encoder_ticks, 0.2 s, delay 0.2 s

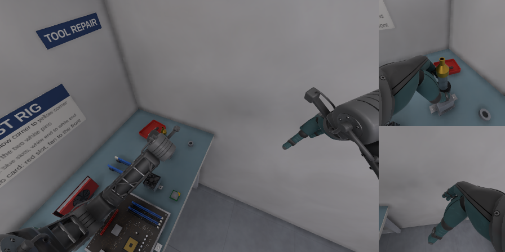R joints 83 22 -63 86 -126 91 -104, 638 -38 1162, -1 29 -96, 96 -26 -9, 96, tips 15 -12 123, 21 106 124, 4 106 125, -13 107 122. L joints 5 24 -4 118 -17 -99 105, 515 408 923, 51 2 -86, 5 -100 0, 21, tips 16 -22 124, 15 -72 125, 7 -44 72, -10 -41 65. Torso joints 364. Base. Camera 223 46 1527, 54 40 -75, 60 -80 0
2994,2301,1337,3027,615,3086,861,96,15,-12,123,21,106,124,4,106,125,-13,107,122,2099,2322,1998,3390,1850,918,3238,21,16,-22,124,15,-72,125,7,-44,72,-10,-41,65,364,0,0,2048

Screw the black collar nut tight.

2994,2302,1336,3028,615,3085,861,96,15,-12,123,21,106,124,4,106,125,-13,107,122,1927,2531,2161,3406,2357,1306,2836,6,16,-36,121,16,-58,122,7,-44,68,-10,-41,61,365,0,0,2048
